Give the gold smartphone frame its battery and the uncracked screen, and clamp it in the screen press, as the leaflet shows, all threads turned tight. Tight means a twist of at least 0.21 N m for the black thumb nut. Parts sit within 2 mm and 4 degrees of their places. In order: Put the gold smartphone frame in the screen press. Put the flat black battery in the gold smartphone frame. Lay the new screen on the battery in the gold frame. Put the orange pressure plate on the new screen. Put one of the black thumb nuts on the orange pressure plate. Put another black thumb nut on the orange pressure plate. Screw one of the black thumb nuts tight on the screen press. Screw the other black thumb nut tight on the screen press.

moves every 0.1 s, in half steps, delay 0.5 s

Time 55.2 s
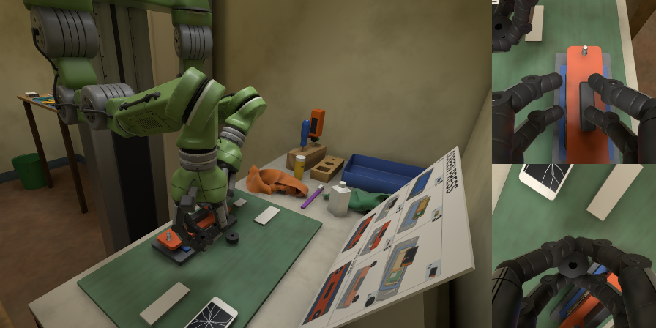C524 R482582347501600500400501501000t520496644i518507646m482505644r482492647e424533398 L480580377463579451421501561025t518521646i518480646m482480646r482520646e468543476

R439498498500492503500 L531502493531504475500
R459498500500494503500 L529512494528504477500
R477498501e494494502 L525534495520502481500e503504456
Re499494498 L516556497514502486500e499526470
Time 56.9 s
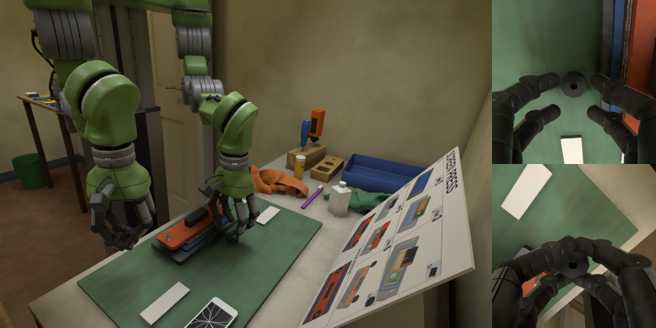C524 R451581345500600500401500487000t520496644i518507646m482505644r482492647e407538406 L497593374500600500425500566027t518522647i518478646m482478647r482522646e472533447

hold
L500506503
L500518503
L500528503
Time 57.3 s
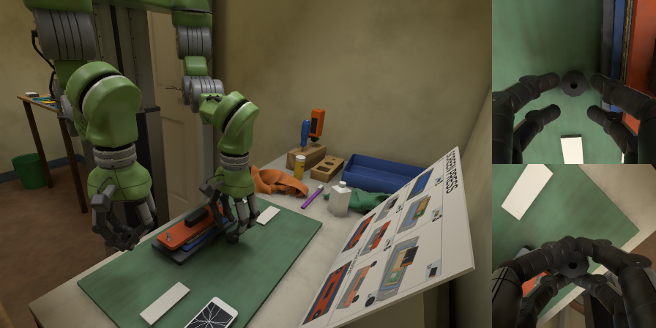C524 R451581345500600500401500487000t520496644i518507646m482505644r482492647e407540405 L497593374500600500425500566027t518522647i518478646m482478647r482522646e473533447

L500532503
L500528503
L500522503t500497500i500502500m500503500r500497500
L500510503500504500500t500495500i500505500m500505500r500495500
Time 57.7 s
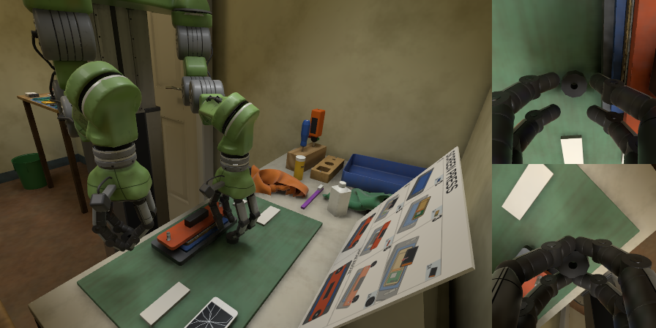C524 R451581345500600500401500487000t520496644i518507646m482505644r482492647e407540405 L497595374500600500425500566027t518522647i518478646m482478647r482522646e473534447

L500502503500508500500t500495500
Lt500495500i500505500m500505500r500495500
Lt500495500i500505500m500505500r500495500
Lt500495500i500505500m500505500r500495500
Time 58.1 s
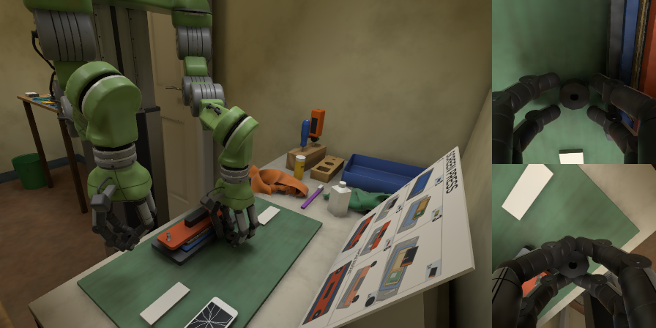C524 R451581345500600500401500487000t520496644i518507646m482505644r482492647e407540405 L497601374500600501425500566027t518522647i518478646m482478647r482522646e473536447

Lt500495500i500505500m500505500r500495500
Lt500495500i500505500m500505500r500495500
Lt500499500i500505500m500501500r500495500
Lt500498499i500502499m500502499r500498499
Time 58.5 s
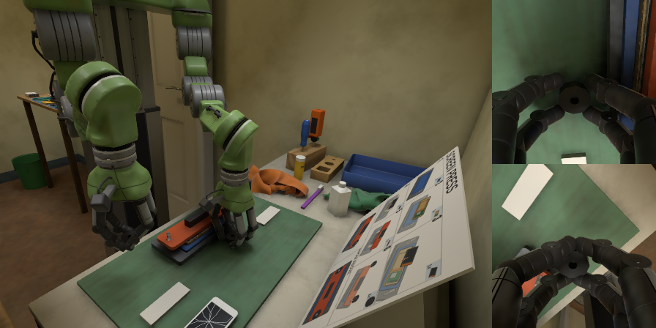C524 R451581345500600500401500487000t520496644i518507646m482505644r482492647e407540405 L497602374500600501428499569016t518516647i518484646m482484647r482517647e473537447

Lt500493497i500509496m500510496r500491496
Lt500488494i500516492m500517492r500485492
R501498504 Lt500486493i500520490m500521490r500481490
R503498510499494498500 L500492503t500492497i500512495m500512495r500488495
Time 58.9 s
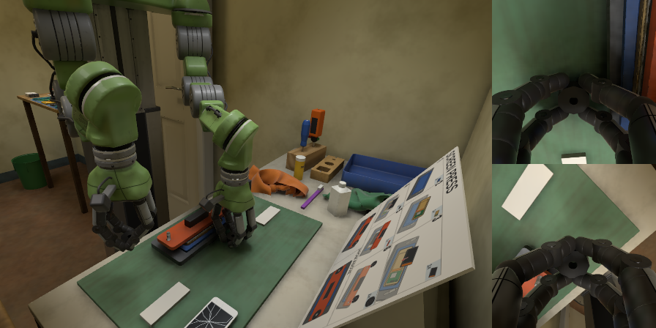C524 R451581345500600500401500487000t520496644i518507646m482505644r482492647e407540405 L497602374500600501428500569007t518511647i518488647m482488647r482512647e473537447

R507498515496486498500 L500484503t499494498
R513500523496476498500 L498474504
R517502530496470498500 L498464504i500510496m500509496r500490496
R520500533495466497500 L498440507t499494497
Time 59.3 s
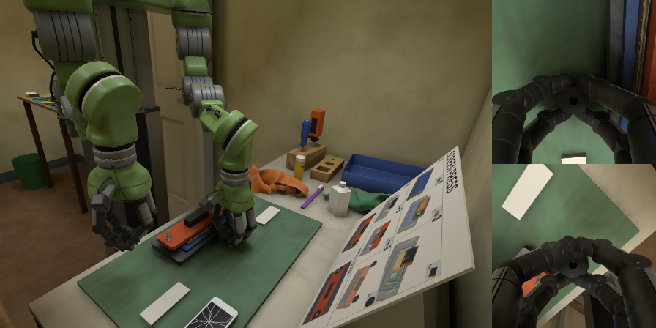C524 R451581345500600500401500487000t520496644i518507646m482505644r482492647e407540405 L497602374500600501428499569000t519506645i518494644m482494644r482506644e473537447

R520500533495464497500 L494422515m500510496
R520502533495464497500 L483430545500504500500t499493497i500511495m500511495r500488495
R520502533495466497500 L471454578500506500500t499491496i500514494m500513494r500486494
R520502533495466497500 L465480596501506502500t499490495i500516492m500515492r500484492
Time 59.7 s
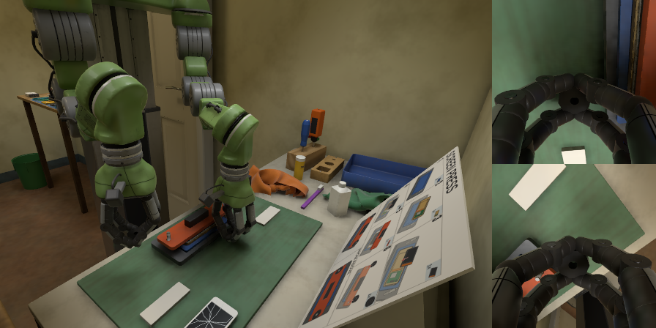C524 R453581349501600498403501475000t520496644i518507646m482505644r482492647e407541407 L497598374500600500427500569000t519506645i518493645m482494645r482507645e473536447

R520502533495466497500 L464496595501506502500t498489495i500517492r500483492
R518508532500466500500 L474512568503506500500m500515492
R516512526505470506500 L486518537
R514514514508482509500 L496514514
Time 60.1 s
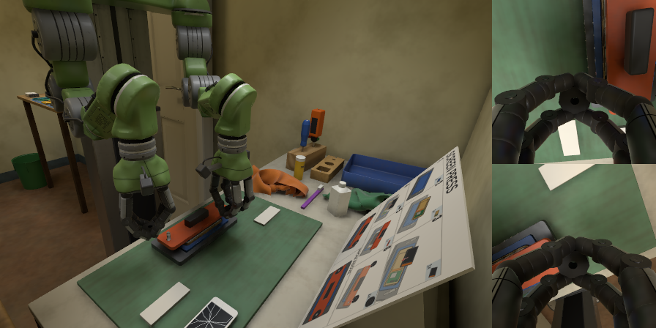C524 R458582356505600495415501448000t520496644i518507646m482505644r482492647e405543413 L494584382501600499429501570000t520506645i518493645m482495645r482507645e469531456

R507514505509492511500 L498506504t498493497i500512495m500510496r500488495
L498500501501500502500
L498498504
Lm500511495
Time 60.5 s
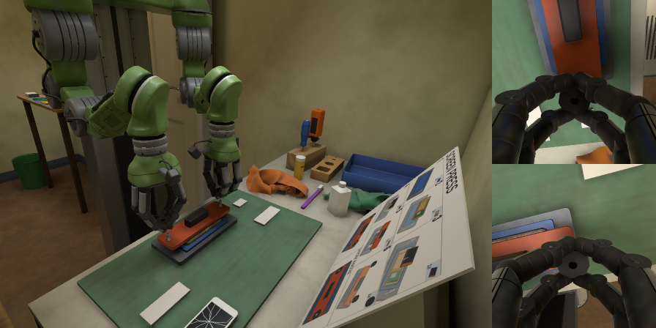C524 R462583362506600495428501431000t520496644i518507646m482505644r482492647e404543415 L489584396501600499432501573000t520505645i518493645m482495645r482507645e465534468

hold
L498500501
R501504502e506510495 L498504501e500498497
R501506502 L498508504
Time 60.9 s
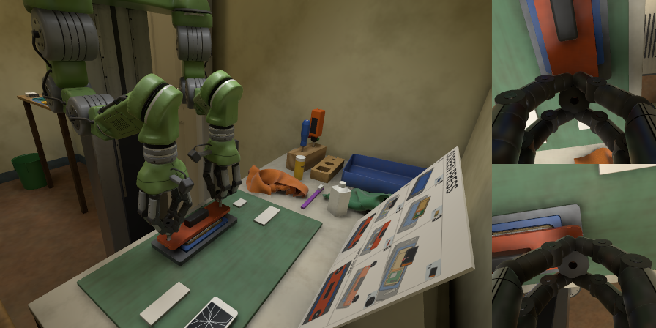C524 R463586362500600500432500426000t520496644i518507646m482505644r482492647e407542413 L489586397500600500432500573000t520505646i518493646m482495645r482507645e465535470

R501506502500500500500 L498510504
R500506503 L497508503
R501506502 L500506503
R504502502 L504502502
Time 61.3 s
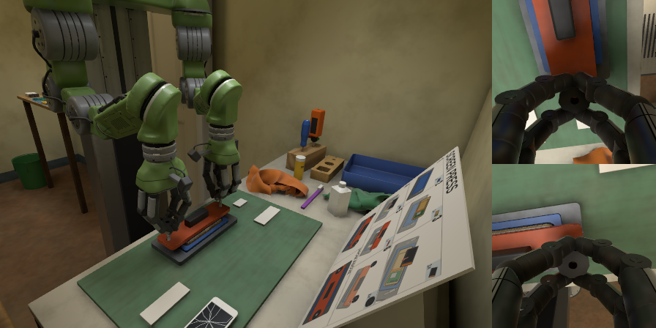C524 R463586363500600500432500426000t520496644i518507646m482505644r482492647e407542413 L488586397500600500432500573000t520505646i518493646m482495645r482507645e465535470

R503500503 L504500502
R499500506 L502500506t498492496i500513494m500512494r500486494
R498500507 L499500508t498490495i500515493m500514493r500484493
R495500507 L496500508t498489495i500517492m500515492r500483492
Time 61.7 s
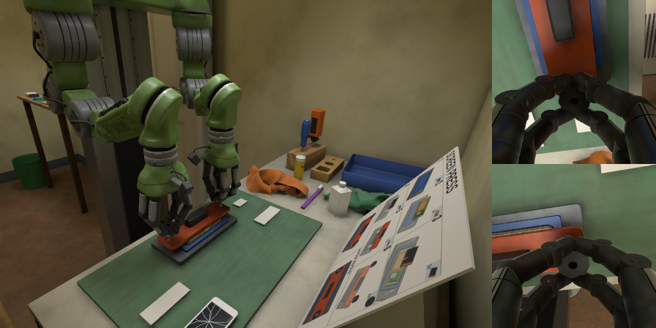C524 R463587363500600500432500426000t520496644i518507646m482505644r482492647e407544413 L488588397500600500432500573000t520505646i518493646m482495645r482507645e465535470

R494500505 L497500505t498489494i500518491m500516491r500482491
R493500501 L495500504
R496500498 L496500501
R497502497 L496500498
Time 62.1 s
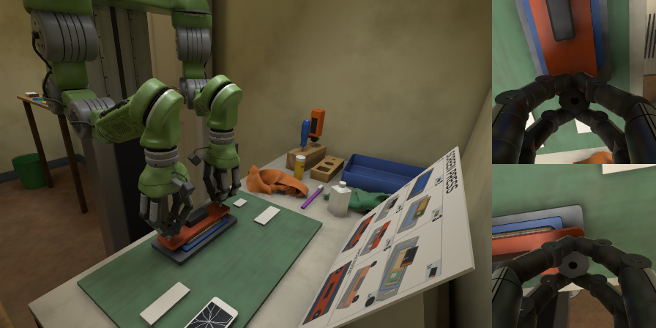C524 R464588363500600500432500426000t520496644i518507646m482505644r482492647e408544413 L488588397500600500432500573000t520505645i518493645m482495645r482507646e465536470

R500500497 L500500497
R503498497 L502500499
R503498500 L501500502t498491496i500515493m500514493r500485493
R501498504 L501500504t498493497i500513495m500511495r500488495
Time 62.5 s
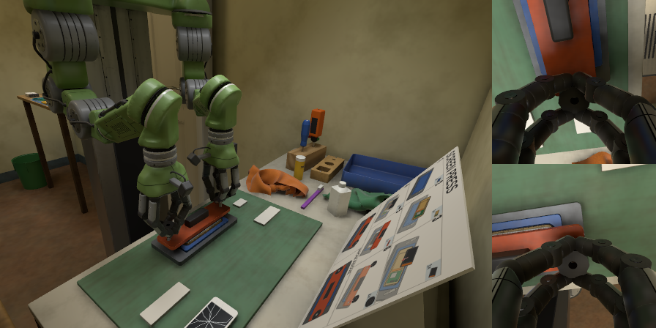C524 R463588363500600500432500426000t520495644i518507646m482505644r482492647e407544413 L488588398500600500432500573000t520505645i518493645m482495645r482507646e464536470

R501502504 L501502504
R500506503 L500506503
R500506503 L500508503i500513494r500487494
R500506503 L500508503
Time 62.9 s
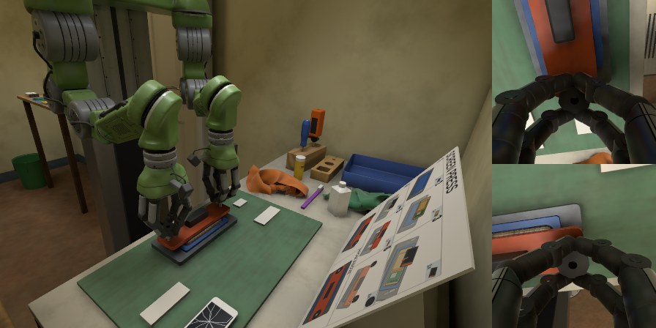C524 R463588362500600500432500426000t520495644i518507646m482505644r482492647e407544413 L488588397500600500432500573000t520505645i518493645m482495645r482507646e465536470

R500506503 L500506503
R500508503 L500506503
Re506518495 L500504503e502538496
R501500502 Lt498491496i500514494m500512494r500486494
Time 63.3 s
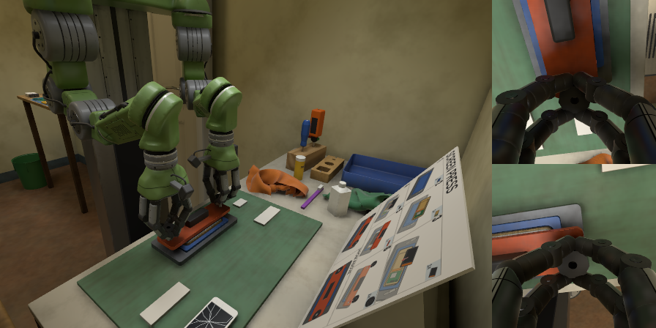C524 R463589363500600500432500426000t520495644i518507646m482505644r482492647e407545413 L488590397500600500432500573000t520505646i518493646m482495645r482507646e465536470

L500502503t498490495i500516492m500514493r500484492
Lt498489494i500518491m500516491r500482491
R501498502500506500500t498512494i500476487m500482490r500525486 L500502503500508500500t498488494i500519490m500518491r500480490
R501500502500542500500t498520488i500464476m500470480r500537475 L500502503500546500500t498479487i500531480m500530480r500469480
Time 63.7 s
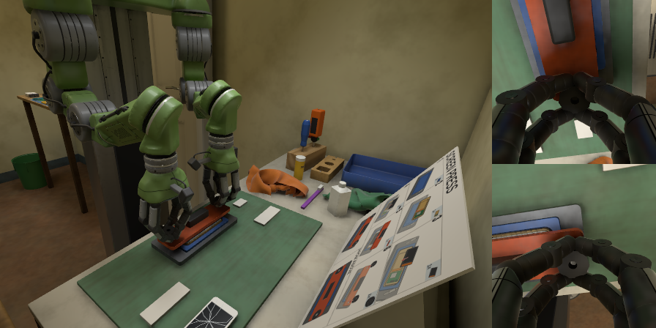C524 R463591363500600500432500426000t520495644i518507646m482505644r482493647e407546413 L488591397500600500432500573000t520505646i518493646m482495645r482507646e465540470

R501500502500582500500t498524484i500460469m500465474r500542468 L500504503500586500500t498473481i500540470m500538471r500460470
R500500503500602500500t498524484i500460469 L500504503500606500500t498474482
R501500502500608500500i500460469m500466474r500541468 L498504504500612500500t498480486
R501500502500608500500e502506499 L498504504500612500500
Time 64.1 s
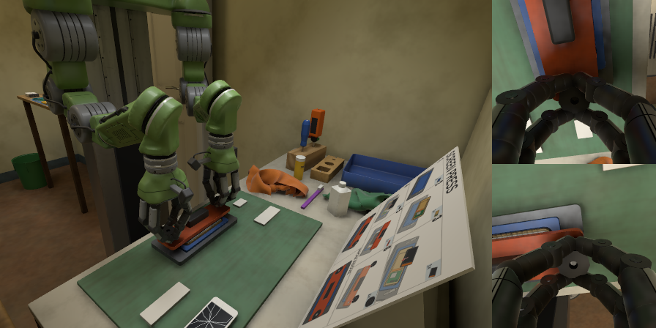C524 R463591363500600500432500427000t520496644i518507646m482505644r482493647e407547413 L488591397500600500432500573000t520505645i518493646m482495645r482507646e465541470

R501500502498606501500 L498504504502612499500i500541469
R501500502498606501500e502500499 L500504503503612500500
R500500503500606500500 L500504503503612500500
R498500501500606500500e500498500 L499504506500610500500
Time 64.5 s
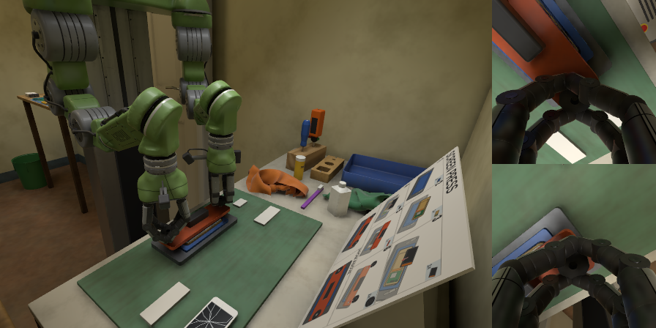C524 R463591363500600500401500486000t521499643i518506645m482503643r482495646e408551412 L488591397500600500497500600000t521498641i518492646m482497644r482507645e465545469

R498500501500606500500e500492500 L499504506500612500500e500512500
R500500503500606500500 L499504506500612500500
R500500503500606500500e502502499 L501504504502612499500e500506500
R500500503500606500500e500500500 L501504504502612499500e500502503
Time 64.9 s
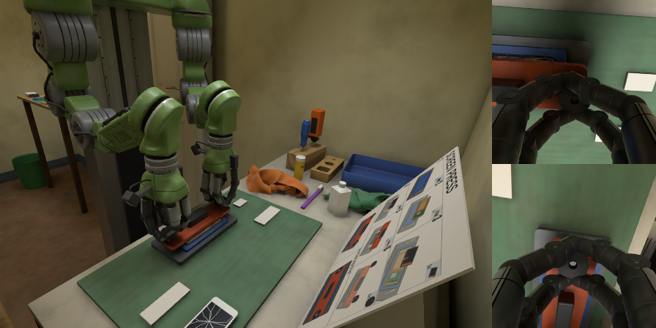C524 R463591363500600500419500559000t521499643i518506646m482502643r482495646e408551412 L488591397500600500571500571000t521497641i518491647m482497644r482507645e465548468

R498500504500606500500e498494501 L501504504500612500500
R498500504500606500500 L501504504500612500500e498504504
R498500504500606500500e502500499 L501504504500612500500
R498500504502606499500 L501504504500612500500e498498504
